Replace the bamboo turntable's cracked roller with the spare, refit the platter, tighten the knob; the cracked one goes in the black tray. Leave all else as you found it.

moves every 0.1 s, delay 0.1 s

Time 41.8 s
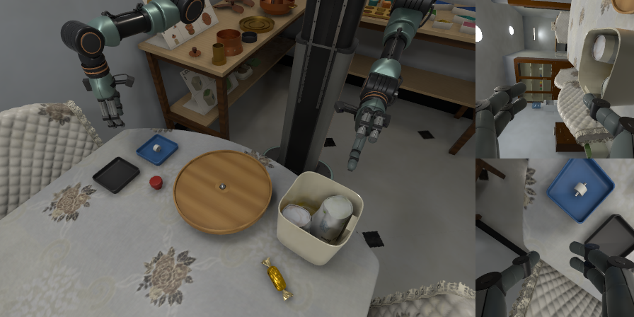C548 R401623416500600500513500401039t500471645i512527647m488528647e453563480 L551596348449504414502600503076t500547645i512454647m488454647e618564462

B483451433
B486458443
B490467456
B494478470
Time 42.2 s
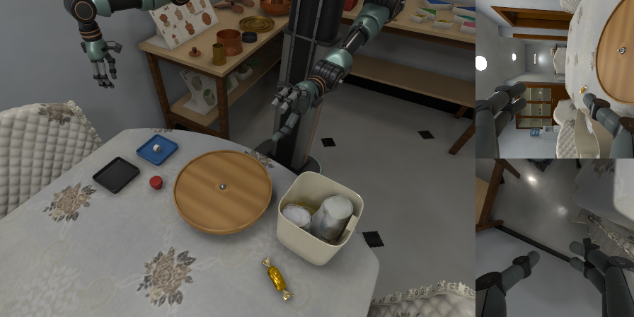C548 R381623465500600499494499400039t500471645i512527647m488528647e445563514 L516596370434504425503600502076t500547645i512454647m488454647e604564467

B497489486
hold
hold
hold
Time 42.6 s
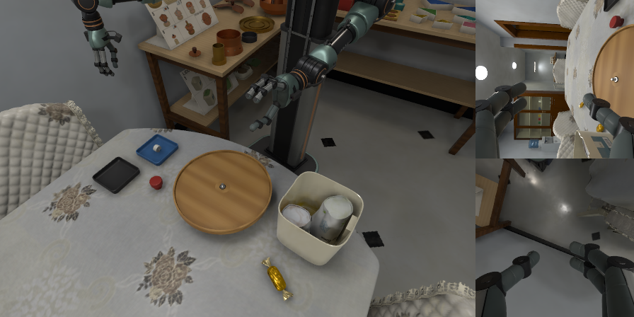C548 R379623474500600500491499400039t500471645i512527647m488528647e445563519 L510597374431504428503600503076t500547645i512454647m488454647e602564468

hold
hold
hold
hold
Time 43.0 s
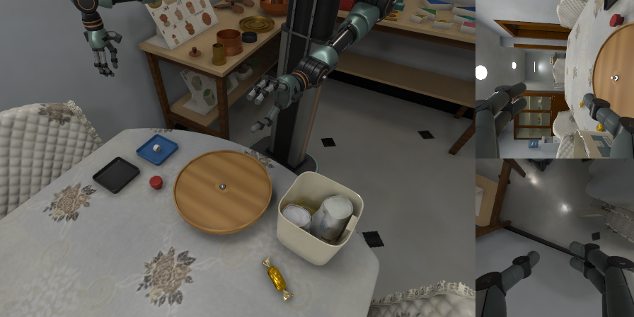C548 R379623474500600499491499400039t500471645i512527647m488528647e445563519 L510596374431504427503600503076t500547645i512454647m488454647e602564468

hold
L509510504
L514522510
L513537510
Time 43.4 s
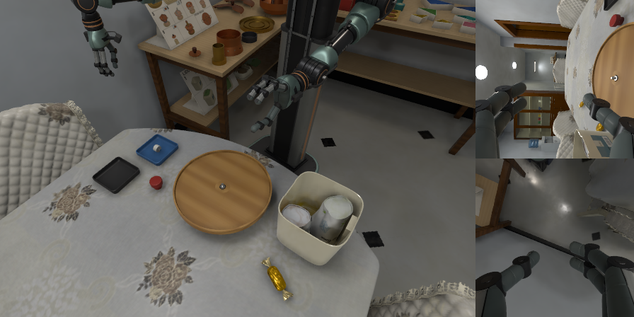C548 R379623474500600500491500400039t500471645i512527647m488528647e445563519 L512600375431504428503600503076t500547645i512454647m488454647e604563468

L509549506500499501500
L504553502
L502552500
L501544500
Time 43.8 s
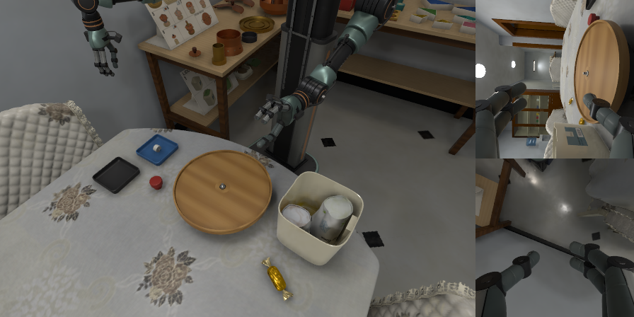C548 R379623474500600500491500400039t500471645i512527647m488528647e445563519 L515620377432503427502600502076t500547645i512454647m488454647e598569461

L501532501
L501516501
hold
hold
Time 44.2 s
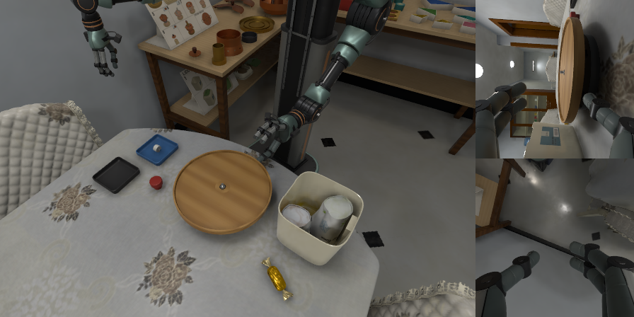C548 R379623474500600500491500400039t500471645i512527647m488528647e445563519 L515632377432503427502600502076t500547645i512454647m488454647e595572457

hold
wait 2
L501500500
hold
L501500500
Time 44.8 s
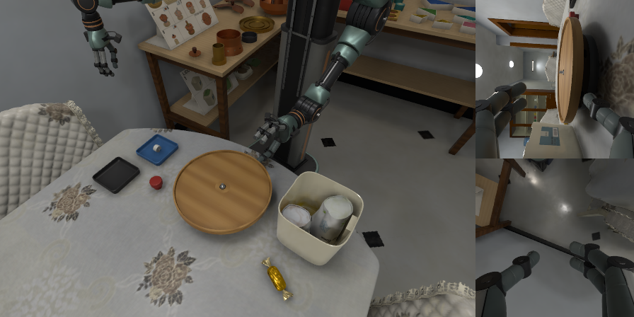C548 R379623474500600500491500400039t500471645i512527647m488528647e445563519 L515632377432503427502600503076t500547645i512454647m488454647e595572457

hold
hold
L491500491
L481500482
L478499477
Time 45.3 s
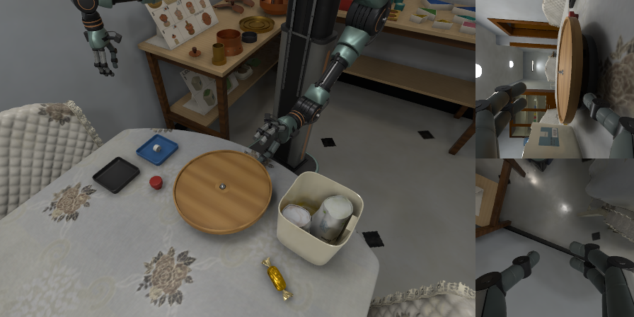C548 R379623474500600500491499400039t500471645i512527647m488528647e445563519 L512632375432503427502600503076t500547645i512454647m488454647e592573454

L480499479
L488496486
L495493493
L499493498
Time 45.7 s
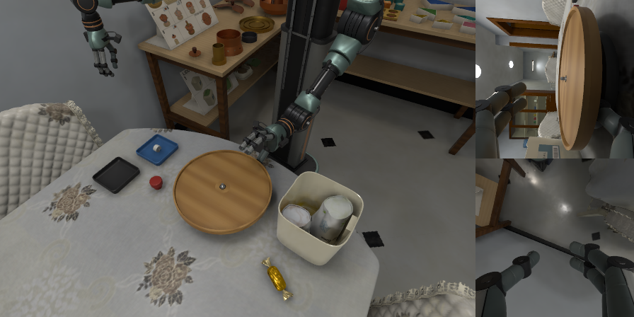C548 R378623474500600500491500400039t500471645i512527647m488528647e445563519 L505631367432504427502600503077t500548645i512454647m488454647e588575450

hold
hold
Lt500498501
Lt500498500i500510500m500510500
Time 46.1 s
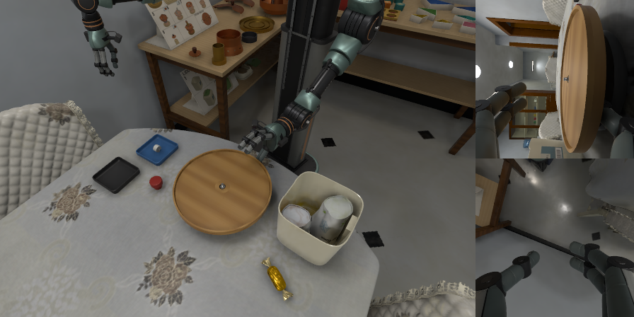C548 R379623474500600500491500400039t500471645i512527647m488528647e445563519 L504630367432504427502600503078t500549645i512454647m488454647e588575450

Lt500498500i500513501m500513501
Li500518498m500518498
Li500518497m500518497
Lt500482500i500517496m500517496
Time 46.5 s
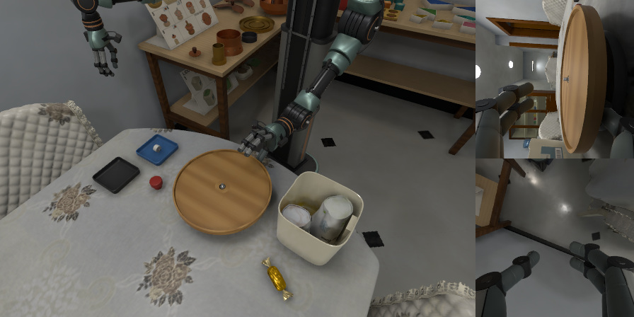C548 R379623474500600500491500400039t500471645i512527647m488528647e445563519 L504630367432504427502600503062t500549645i512470646m488470646e588575450

Lt500478500i500517495m500517495
Lt500481499i500516494m500516494
Li500516493m500516493
Li500515492m500515492
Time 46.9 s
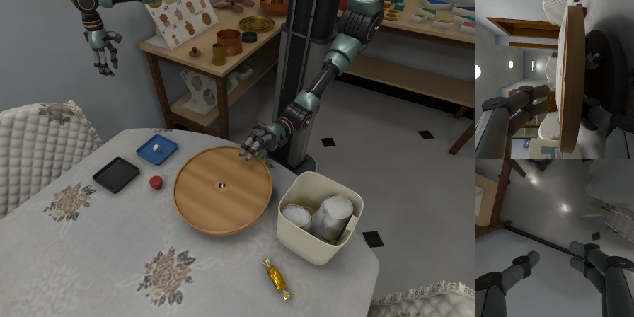C548 R379623474500600500491500400039t500471645i512527647m488528647e445563519 L504630367432503427502600503024t500531646i512490640m488490640e588575450

Li500514491m500514491
Li500514490m500514490
Li500513490m500513490
Li500512489m500512489
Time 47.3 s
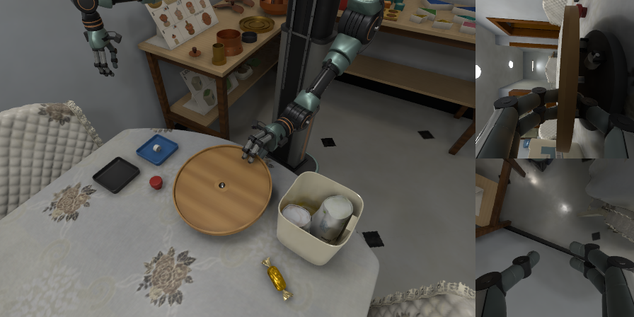C548 R379623474500600500491500400039t500471645i512527647m488528647e445563519 L504630367432504427502600503008t500531645i512506630m488507630e588575450

Li500511489m500511489
Li500511489m500511489
Li500510488m500510488
L501497500i500510488m500510488
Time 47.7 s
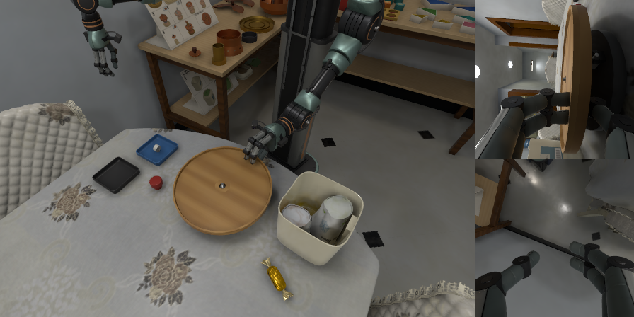C548 R379623474500600500491500400039t500471645i512527647m488528647e445563519 L504630367432504427502600503007t500539646i512515623m488515623e588575450

Li500510488m500510488
hold
hold
R501499501500507500500 L501496501
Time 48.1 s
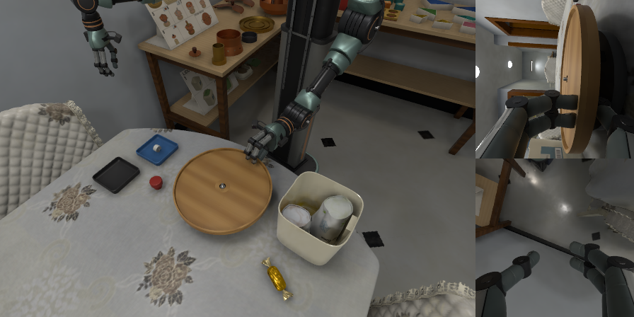C548 R379623474500600500491500400039t500471645i512527647m488528647e445563519 L504630367432504427503600504007t500543646i512519618m488519618e588575450

R501499501500513500500 L501492501
R501498500500516500500 L501488500
R501498500500516500500 L501483500
R501499500500516500500 L501474501
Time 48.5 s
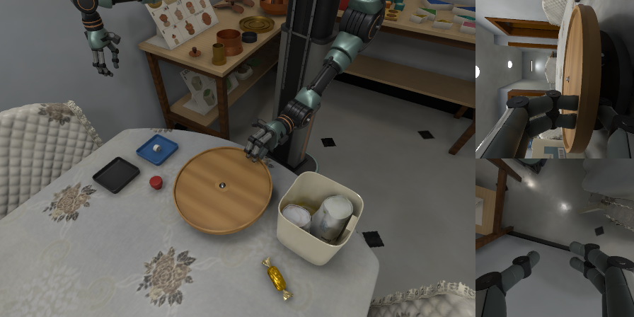C548 R378623474500600500472500404039t500471645i512527647m488528647e444563519 L504627367432505427503600504008t500545646i512519618m488520618e590574452

R502499501500516500500 L502464501
R502499501500516500500 L507455504498500502500
R501499501500516500500 L513450508
R501498501500516500500 L523455515
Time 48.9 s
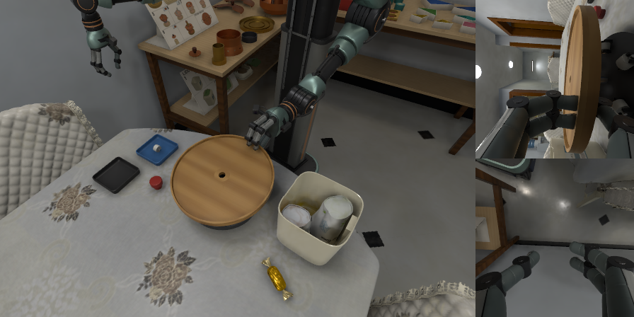C548 R379623474500600500450500413039t500471645i512527647m488528647e444563519 L506611368432504427503600503008t500545646i512520617m488520617e598569460

R501498501500516501500 L533463520
R501499501500516501500 L540474525
R501499500499516500500 L543483527
R501499500499515500500 L537491523
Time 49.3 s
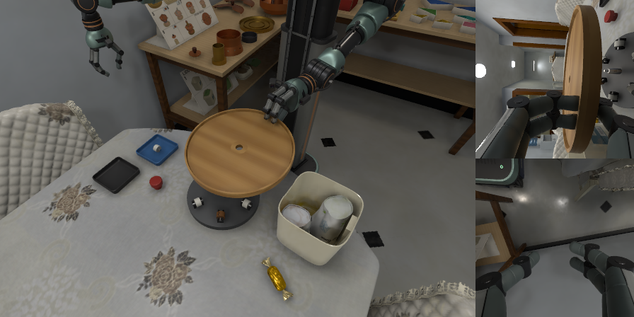C548 R379623474500600499429500430039t500471645i512527647m488528647e445563519 L523597379432504427503600504008t500545646i512520617m488520617e614557470

R501499500500515500500 L529496518
R501499500500509500500 L516498510
R500499500500503500500
hold
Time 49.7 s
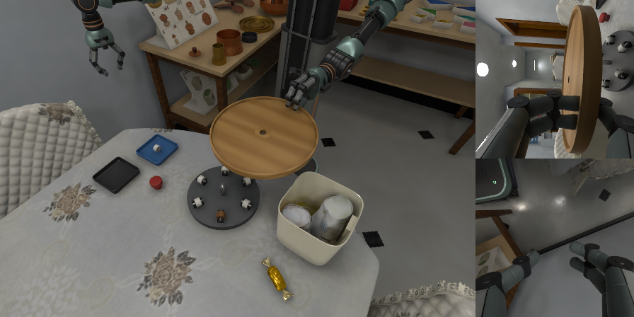C548 R379623474500600500420500441039t500471645i512527647m488528647e444563519 L531597384432504427502600503008t500545646i512520617m488520617e620551472

R501499500
hold
hold
L502499501
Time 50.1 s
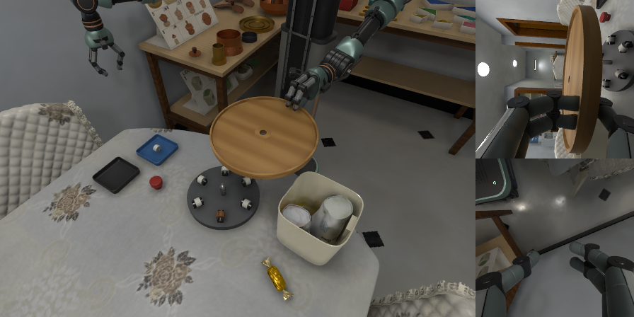C548 R379623474500600500420500441039t500471645i512527647m488528647e445563519 L530597384432504427502600503008t500545646i512520617m488520617e619551472

R501498501
hold
R501499501 L501499500
hold
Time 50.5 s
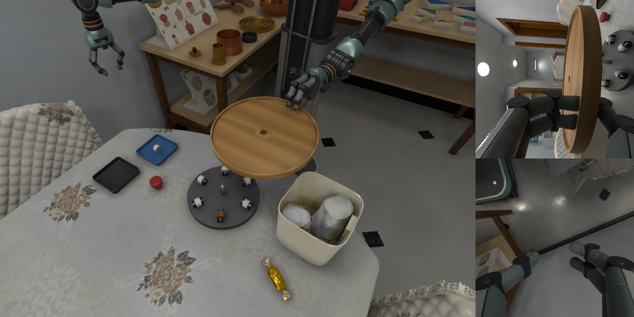C548 R379623474500600500420500441039t500471645i512527647m488528647e444563519 L530597384432504427502600503008t500545646i512520617m488520617e619551472

hold
B500502503
B500506513
B500512527
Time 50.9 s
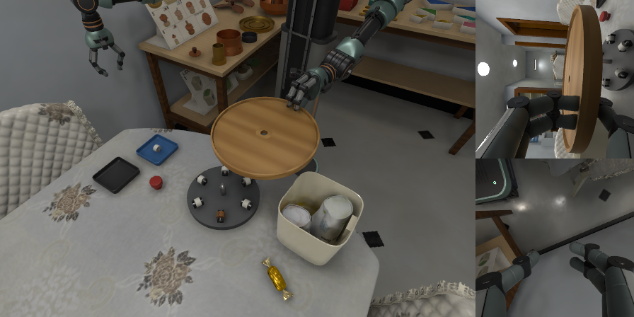C548 R379623472500600499421500439039t500471645i512527647m488528647e445563517 L532597383433504426502600503008t500545646i512520617m488520617e620551472

B500519540
B499526552
B499530562
B498533569
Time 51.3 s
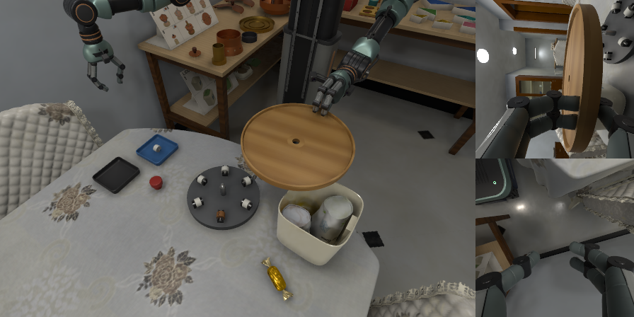C548 R391623440500600499430500428039t500471645i512527647m488528647e449563495 L556597375444504417502600503008t500545646i512520617m488520617e630551476

B498535573
B498535574
B498534573
B498532568
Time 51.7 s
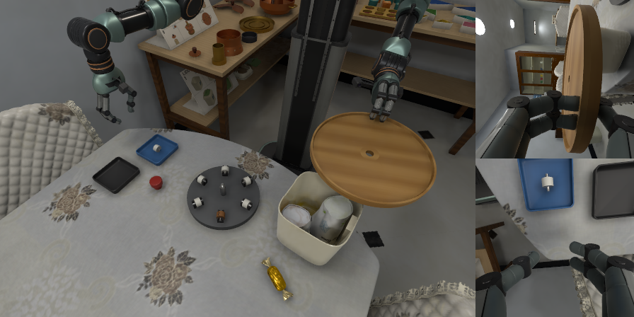C548 R417623397500600500448500415039t500471645i512527647m488528647e461563464 L592597370464504407501600503008t500545646i512520617m488520617e641551485

B499528560
B499524552
B499518540
R499499502 B500511525
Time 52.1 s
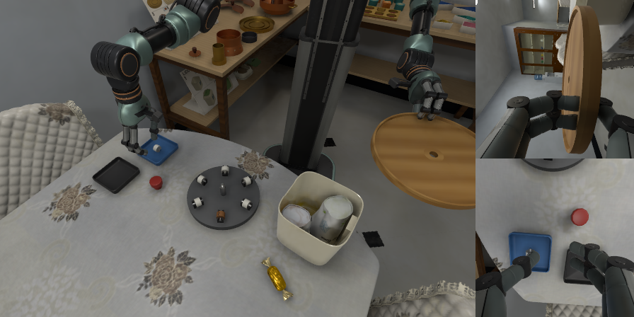C548 R441623372500600500462500408039t500471645i512527647m488528647e474563444 L618597372479504402500600504008t500545646i512520617m488520617e648551493

B500506512
hold
hold
hold
